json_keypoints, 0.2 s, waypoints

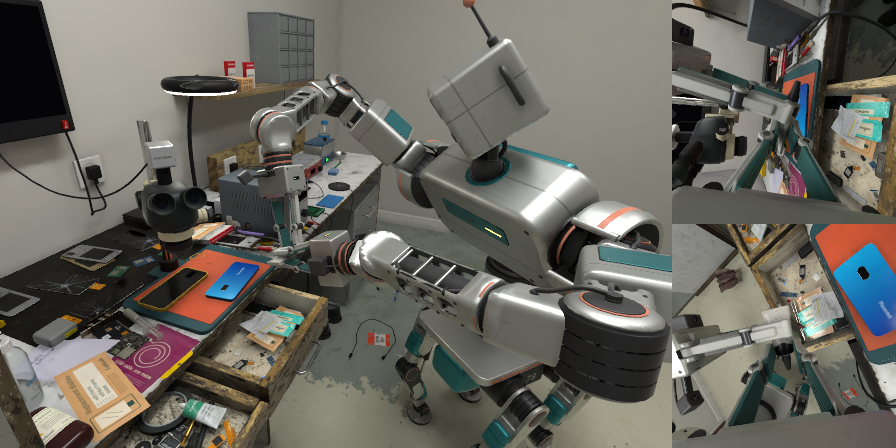R 667 -108 244, -3 36 -93, 45 -83 -34, 31. L 694 -86 229, 46 -82 -35, -16 30 -94, 14. Camera 894 608 654, -39 -82 -43, -91 41 3
{"right": {"points": [670.3, -151.5, 355.9, 655.1, -87.1, 252.6, 678.0, -129.0, 235.5]}, "left": {"points": [639.0, 11.6, 270.5, 691.5, -81.3, 212.9, 697.2, -91.7, 245.2]}}

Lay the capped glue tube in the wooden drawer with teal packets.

{"right": {"points": [670.3, -151.9, 356.6, 653.0, -84.1, 254.8, 679.8, -132.7, 234.9]}, "left": {"points": [639.2, 11.8, 271.7, 691.1, -81.9, 215.2, 696.8, -91.6, 246.0]}}
